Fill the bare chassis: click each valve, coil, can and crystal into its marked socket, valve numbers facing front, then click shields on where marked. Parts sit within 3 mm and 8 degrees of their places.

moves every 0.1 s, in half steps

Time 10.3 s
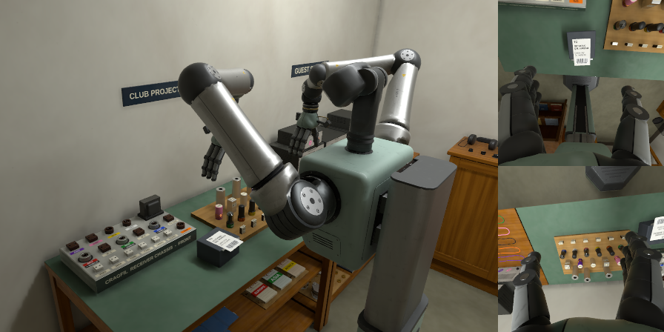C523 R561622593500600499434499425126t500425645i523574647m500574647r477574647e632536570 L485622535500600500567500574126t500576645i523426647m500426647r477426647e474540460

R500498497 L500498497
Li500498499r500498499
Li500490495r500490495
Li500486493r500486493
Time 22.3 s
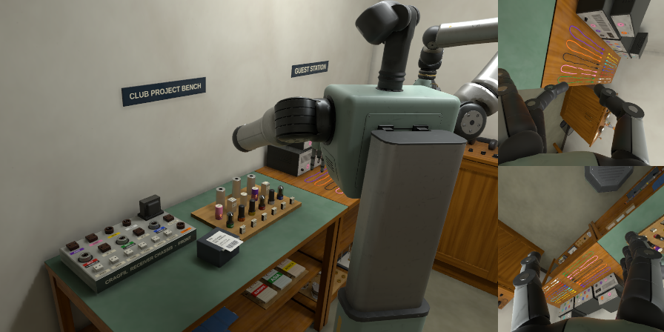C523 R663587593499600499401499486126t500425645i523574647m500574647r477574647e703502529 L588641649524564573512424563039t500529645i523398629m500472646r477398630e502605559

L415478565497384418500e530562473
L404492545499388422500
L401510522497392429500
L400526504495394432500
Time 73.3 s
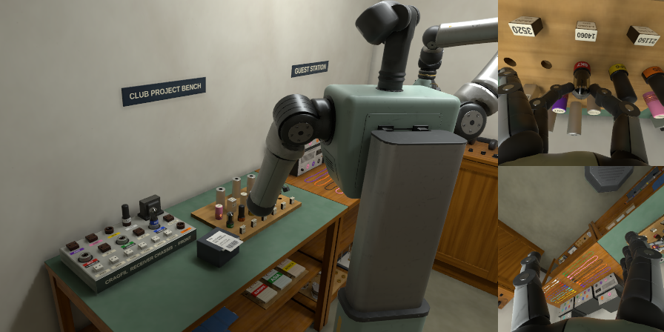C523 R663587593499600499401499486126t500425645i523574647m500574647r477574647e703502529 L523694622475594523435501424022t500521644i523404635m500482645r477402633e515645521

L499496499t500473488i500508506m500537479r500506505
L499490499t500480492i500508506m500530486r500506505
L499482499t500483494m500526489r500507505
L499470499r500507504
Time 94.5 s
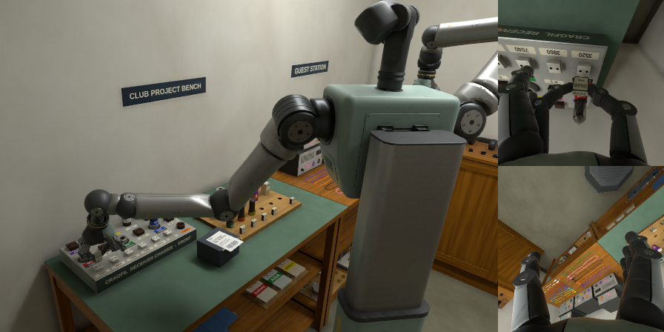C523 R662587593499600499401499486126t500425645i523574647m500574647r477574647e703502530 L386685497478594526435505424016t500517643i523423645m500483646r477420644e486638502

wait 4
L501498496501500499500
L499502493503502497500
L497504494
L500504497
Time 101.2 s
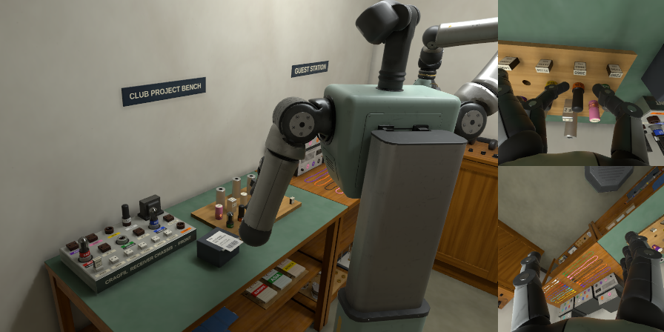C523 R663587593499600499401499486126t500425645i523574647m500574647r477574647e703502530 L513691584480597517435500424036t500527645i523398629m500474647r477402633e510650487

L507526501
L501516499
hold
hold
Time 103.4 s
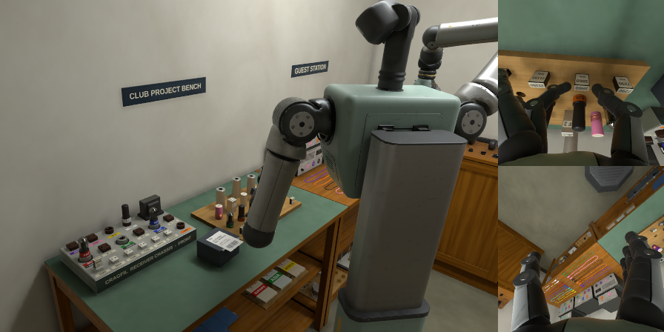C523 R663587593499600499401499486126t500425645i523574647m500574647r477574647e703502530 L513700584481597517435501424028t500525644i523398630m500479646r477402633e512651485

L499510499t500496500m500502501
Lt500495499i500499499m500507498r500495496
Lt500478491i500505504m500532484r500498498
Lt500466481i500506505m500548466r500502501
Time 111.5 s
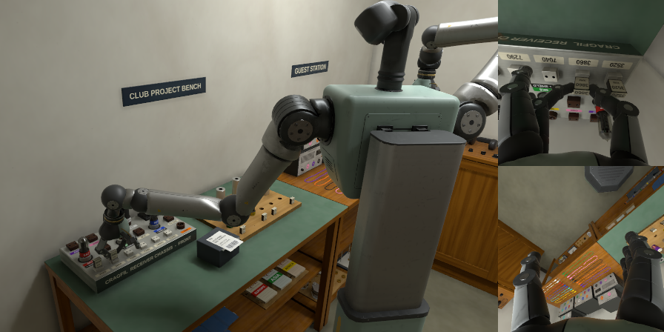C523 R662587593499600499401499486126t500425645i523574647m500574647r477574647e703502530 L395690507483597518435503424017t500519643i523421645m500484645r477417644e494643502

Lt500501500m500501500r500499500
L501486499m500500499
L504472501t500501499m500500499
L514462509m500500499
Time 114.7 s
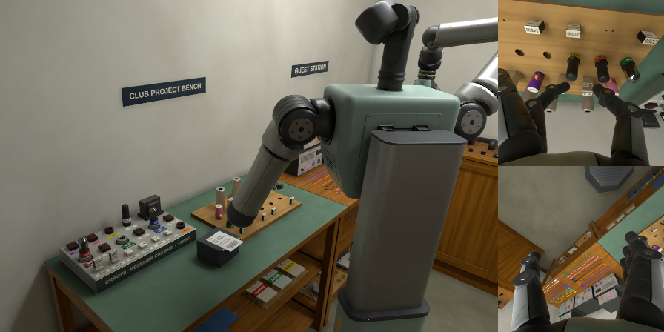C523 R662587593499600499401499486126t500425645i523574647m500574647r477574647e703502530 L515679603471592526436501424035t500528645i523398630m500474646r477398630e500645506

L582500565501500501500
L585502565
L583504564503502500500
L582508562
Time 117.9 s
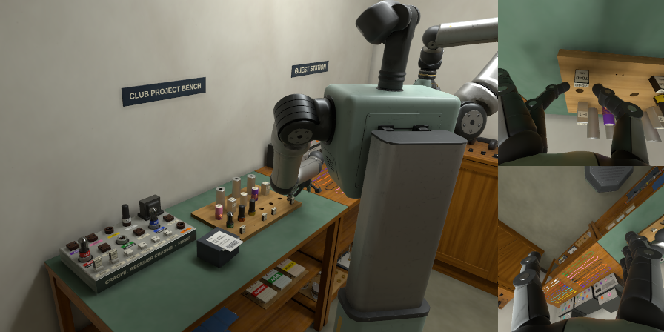C523 R663587593499600499401499486126t500425645i523574647m500574647r477574647e703502529 L559699637469591528435501424034t500527645i523398630m500475646r477398630e535635542

L500516497t500498500i500500499m500502500r500500499
L497508497t500496501m500501502
L497504497t500496499i500499499m500507499r500499499
L499500499t500479492i500501500m500532485r500501500
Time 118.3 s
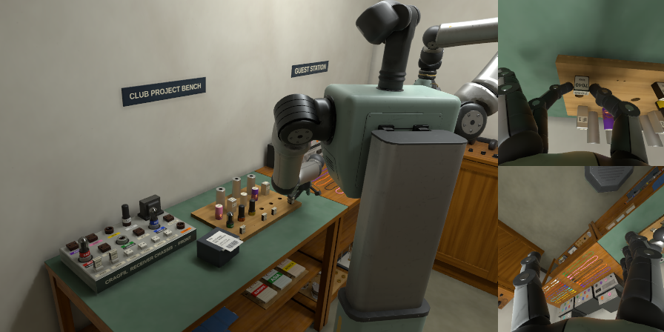C523 R663587593499600499401499486126t500425645i523574647m500574647r477574647e703502529 L559701637469591528435501424023t500522644i523401632m500481646r477401632e536635542

Lt500465481i500503502m500549465r500503502
Lt500463478i500505504m500549461r500505504
L499496499t500463477i500505504m500549461r500505503
L497490497t500464478i500503502r500503502
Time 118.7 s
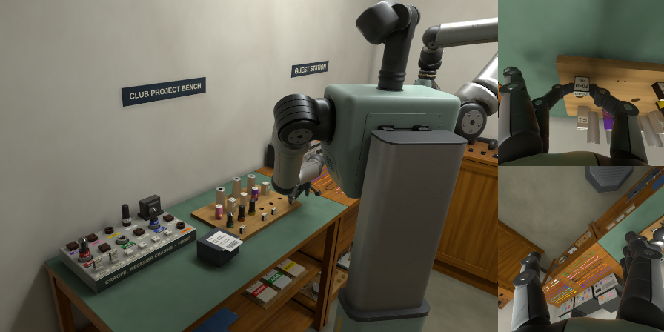C523 R663587593499600499401499486126t500425645i523574647m500574647r477574647e703502529 L559701637469591528435501424017t500519643i523408638m500485645r477408638e536635542

L497482497i500502502r500502501
L497472497i500502501
L497464497
L492452494
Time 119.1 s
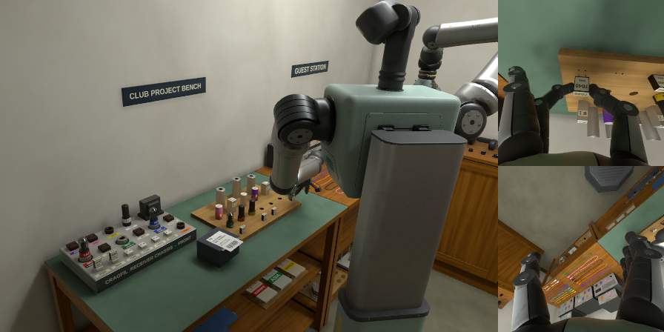C523 R663587593499600499401499486126t500425645i523574647m500574647r477574647e703502529 L559696637469591528435502424017t500519643i523413641m500484645r477415642e534635542

L480442489
L458440477i500497498r500496498
L436444467
L422454459
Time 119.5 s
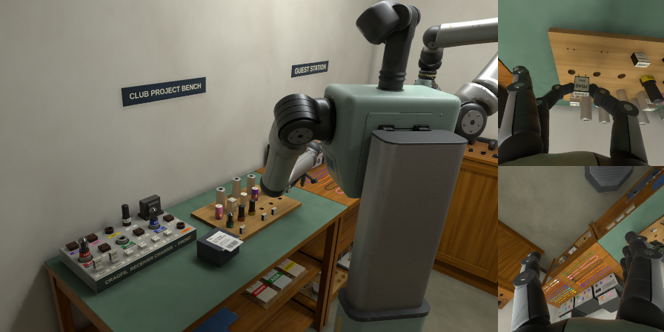C523 R663587593499600499401499486126t500425645i523574647m500574647r477574647e703502529 L551684633469591528435502424017t500519643i523415643m500484645r477413641e524637538

L411464453
L405474450
L405480450
L407486449
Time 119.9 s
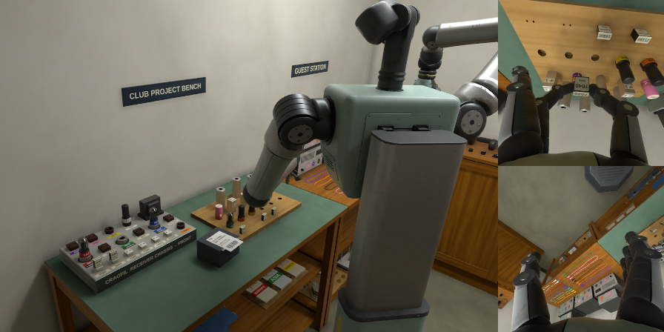C523 R663587593499600499401499486126t500425645i523574647m500574647r477574647e703502529 L531678623470591528435502424016t500519643i523415642m500484645r477411640e510641526

L405490447
L405494447500500500500e463512438
L407496446
L408498445
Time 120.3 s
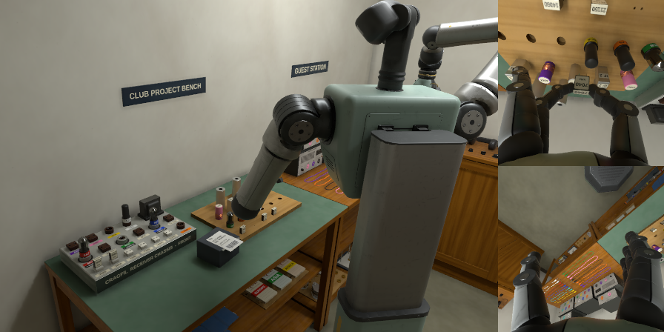C523 R663587593499600499401499486126t500425645i523574647m500574647r477574647e703502529 L510676612470591528435502424016t500519643i523415642m500484645r477411640e502644511

L411498445500500500500
L410498443
L410498440
L411498439501500501500
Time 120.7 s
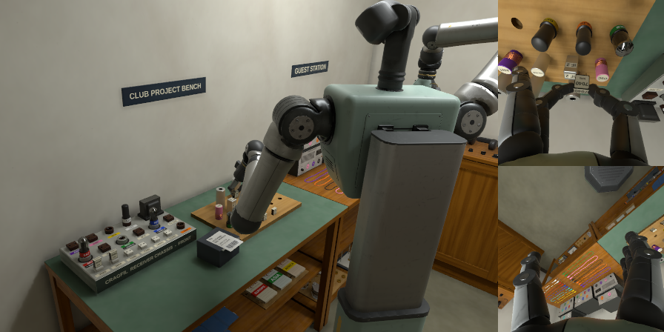C523 R662587593499600499401499486126t500425645i523574647m500574647r477574647e703502530 L491676599471591529435503424016t500519643i523415642m500484645r477411640e503648496

L414498439
L413498438500500500500
L414498436
L417498433
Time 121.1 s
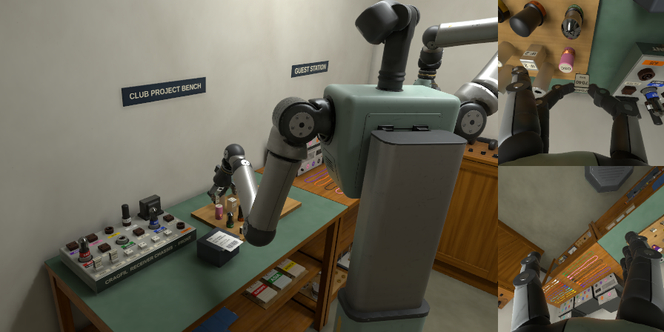C523 R662587593499600499401499486126t500425645i523574647m500574647r477574647e703502530 L472676586471591529435504424016t500519643i523414642m500484645r477411640e515651488

L417498430501500501500
L415496429
L418496429500498500500
L418498426500498500500
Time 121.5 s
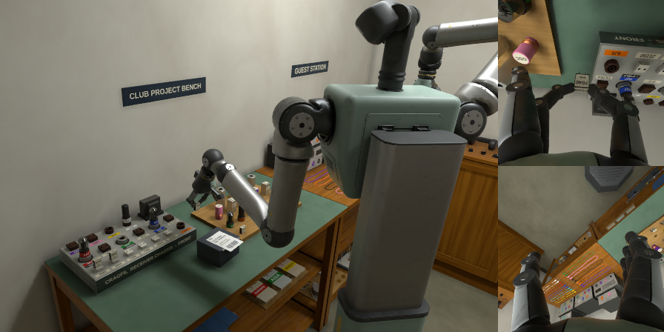C523 R662587593499600499401499486126t500425645i523574647m500574647r477574647e703502530 L454676570472591530435505424016t500519643i523414642m500484645r477411640e528653491

L420498425
L420498425
L421498423
L424498421
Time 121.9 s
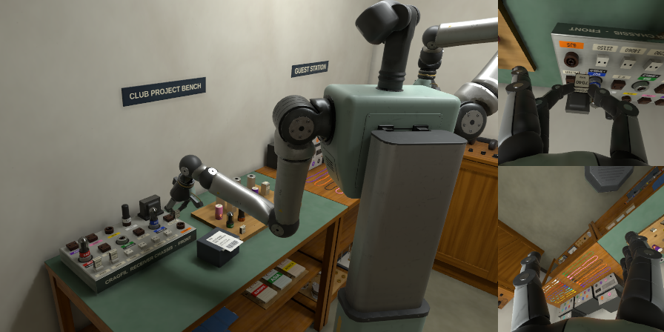C523 R662587593499600499401499486126t500425645i523574647m500574647r477574647e703502530 L437677554472591530435505424016t500519643i523414642m500484645r477411640e532652504

L425500419
L424500418500498500500
L425502419
L428506419
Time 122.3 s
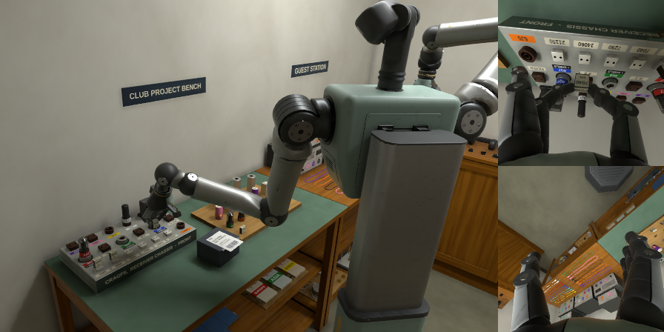C523 R662587593499600499401499486126t500425645i523574647m500574647r477574647e703502530 L421677537472591531435506424016t500519643i523414642m500484645r477411640e523649514

L431508419
L439510428
L448514439
L465520456
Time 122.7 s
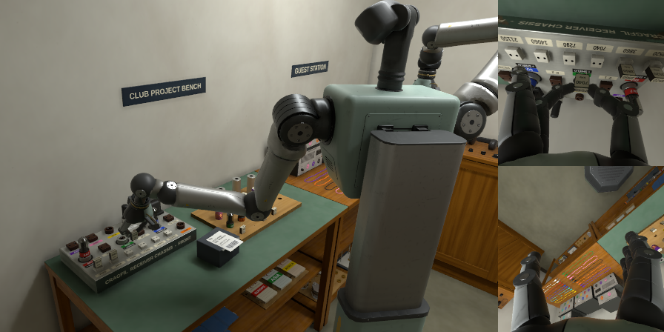C523 R662587593499600499401499486126t500425645i523574647m500574647r477574647e703502530 L407680522472591531435506424016t500519643i523414642m500484645r477411640e510646515

L477522472
L489518486500500500500
L497512494
L501506499
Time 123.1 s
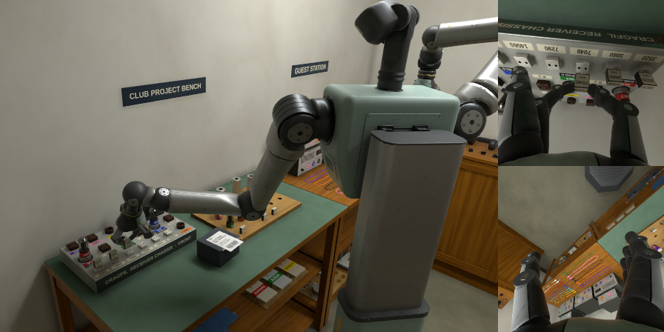C523 R662587593499600499401499486126t500425645i523574647m500574647r477574647e703502530 L404685518472591531435506424016t500519643i523414642m500484645r477411640e507645515

hold
hold
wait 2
L504498499
hold
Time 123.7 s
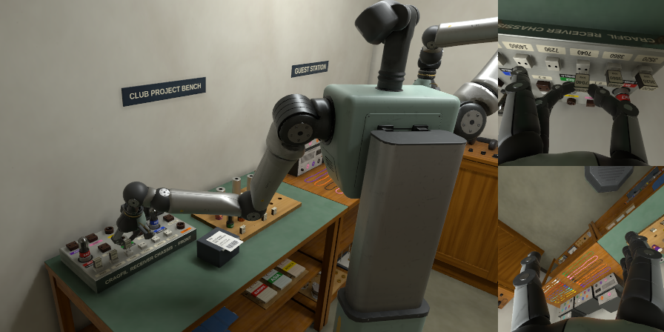C523 R662587593499600499401499486126t500425645i523574647m500574647r477574647e703502530 L404685518472591531435506424016t500519643i523414642m500484645r477411640e507645514

L504500499
hold
hold
hold
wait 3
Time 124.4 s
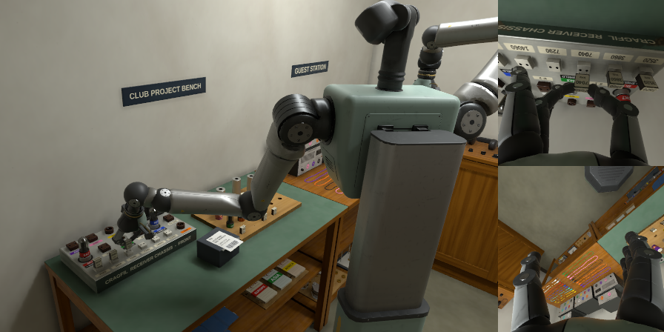C523 R662587593499600499401499486126t500425645i523574647m500574647r477574647e703502530 L405685518472591531435506424016t500519643i523414642m500484645r477411640e508645515

L499494499497500497500
L499492499496502496500
L500498497
hold
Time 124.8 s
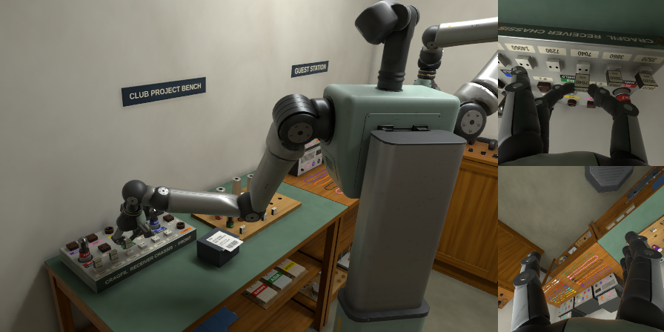C523 R662587593499600499401499486126t500425645i523574647m500574647r477574647e703502530 L404685518475592529434505425016t500519643i523414642m500484645r477411640e507645513

L500504500
L500506500
L501508499
L501508496
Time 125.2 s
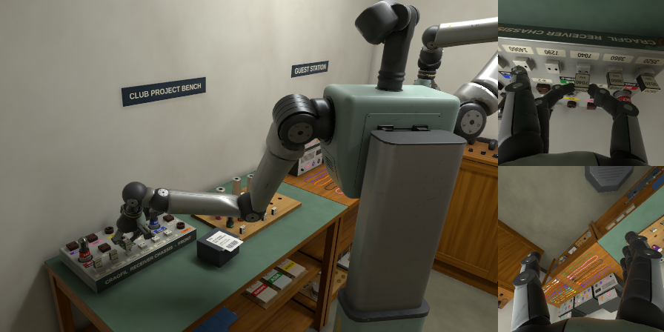C523 R662587593499600499401499486126t500425645i523574647m500574647r477574647e703502530 L404687518474592529434505425016t500519643i523414642m500484645r477411640e507645513

L501508499
L501508499
hold
hold
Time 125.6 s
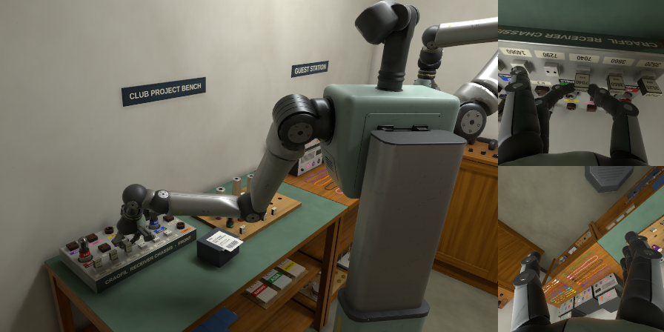C523 R662587593499600499401499486126t500425645i523574647m500574647r477574647e703502530 L404688518474592529434505425016t500519643i523414642m500484645r477411640e507646513

hold
L501510499
L501522499
L501526499
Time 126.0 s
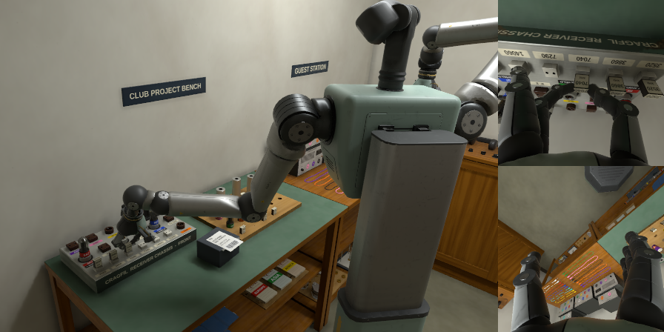C523 R663587593499600499401499486126t500425645i523574647m500574647r477574647e703502530 L404689518474592529434505425016t500518643i523414642m500484645r477411640e507645513

L501532499
L501532499
hold
hold
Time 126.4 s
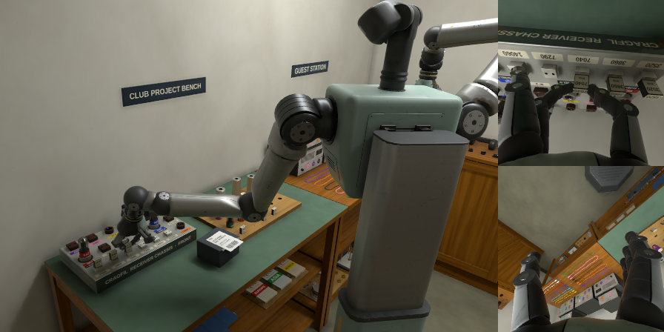C523 R663588593499600499401499486126t500425645i523574647m500574647r477574647e703502530 L404689518473592529434504425016t500517642i523414642m500484645r477411640e507645513

hold
L503518500
L503506500t500468482m500549465r500501501
L503500500499500496500t500470485m500545470
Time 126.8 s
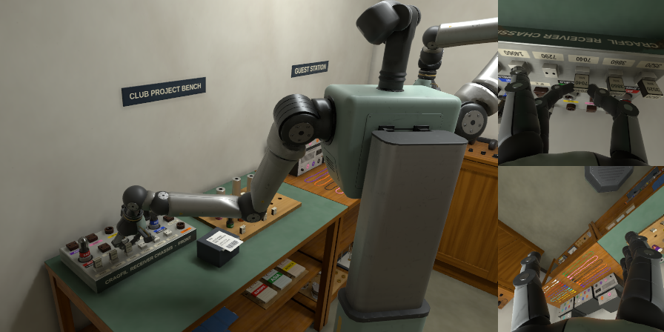C523 R662587593499600499401499485126t500425645i523574647m500574647r477574647e703502530 L404689518474592529434505425016t500518642i523414642m500484645r477411640e507646513

L503494500t500473486m500542473
L501492499t500474488m500540476r500500499
Lt500476489m500537479
Lt500477490m500535481
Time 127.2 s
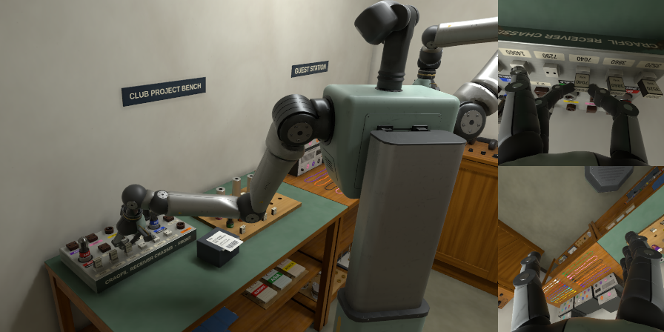C523 R662587593499600499401499486126t500425645i523574647m500574647r477574647e703502530 L404689518475593529434506425017t500519643i523414642m500484645r477415643e507646512

Lt500478491m500532483
Lt500484494i500498499m500524489r500496498
L501498499t500494498i500499500m500509497r500498499
L501498499t500500499m500501500r500499500
L501486499t500501500m500500499
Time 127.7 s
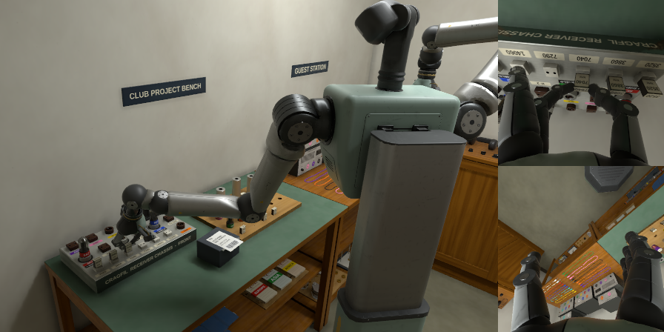C523 R662587593499600499401499486126t500425645i523574647m500574647r477574647e703502530 L404688518475592529434505425020t500520644i523413641m500483646r477414642e507646512

L504474501m500500499
L514466511t500500499m500500499r500501501
L530472527t500504500i500494496m500495500r500494496
L545480545t500505501i500490493m500493501r500490493
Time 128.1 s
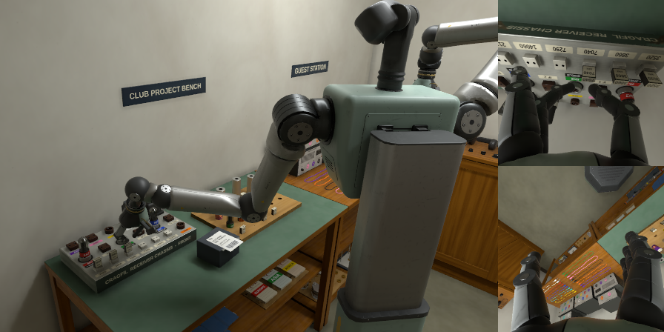C523 R662587593499600499401499486126t500425645i523574647m500574647r477574647e703502530 L407683521475592529434505425022t500521643i523414642m500482645r477414642e509646513

L558486558t500503501i500492495m500495501r500489492
L568492568499500499500t500504501i500490492m500495501r500491493e558518482
L573494571i500492493m500496501r500488490
L578496572497500497500i500493494r500489491
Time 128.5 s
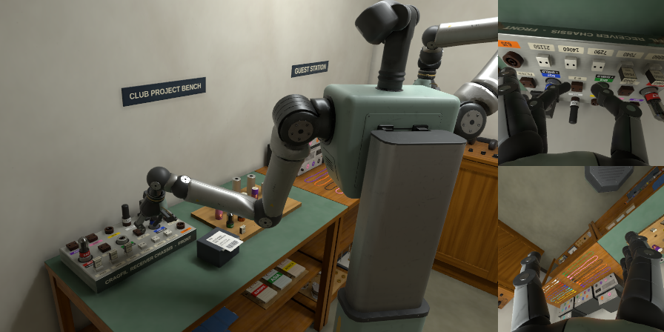C523 R662587593499600499401499486126t500425645i523574647m500574647r477574647e703502530 L421680536475593527435505425032t500526644i523403634m500476646r477408638e521650510

L579496568497500497500t500502500i500495495
L580498564497500497500r500494495
L583500561497500497500i500498498r500496496
L589500558497502497500
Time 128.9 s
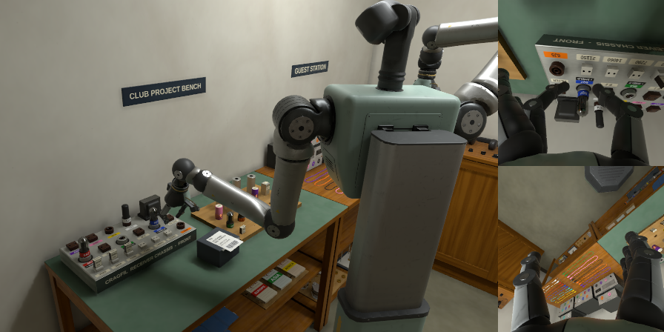C523 R662587593499600499401499486126t500425645i523574647m500574647r477574647e703502530 L439680550476594524435503424035t500527645i523398629m500474647r477399631e529652499

L592500553497502497500i500499500
L593500546497500497500
L595500541497500497500r500498498
L596502537497500497500
